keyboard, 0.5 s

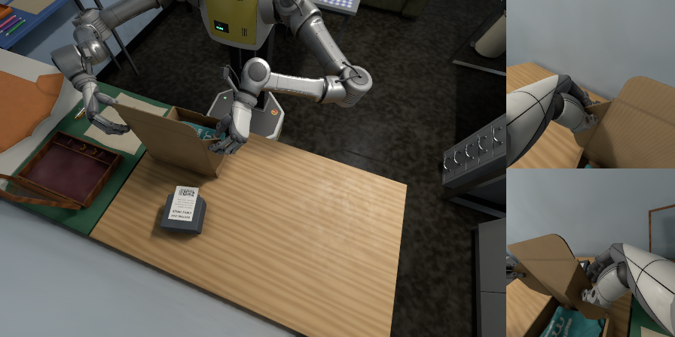R -384 589 435, 80 57 -17, -21 0 -98, 22, tips 16 32 134, 25 72 135, 6 70 135, -11 68 132. L -110 583 348, -72 64 -26, -33 1 94, 0, tips 17 -43 134, 25 -57 135, 8 -57 135, -11 -58 131. Base. Camera 812, 1 90 43, 100 -1 0

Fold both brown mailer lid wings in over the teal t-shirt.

R> a1 s3 q2 x22 thumb 0 4 -1 index 0 -3 -1 middle 0 -3 -1 ring 0 -1 0 L> ring 0 1 0
